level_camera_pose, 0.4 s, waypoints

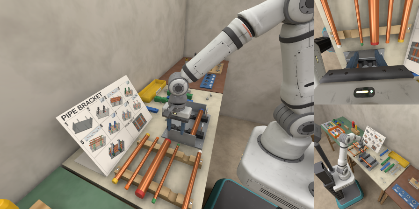R 67 444 476, 0 100 1, -90 -1 43, 48. Base. Camera 558, -2 54 84, 100 4 0
R517611369500600501410499543048 B500500500

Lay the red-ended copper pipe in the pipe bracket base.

R500615353499600500410499543051
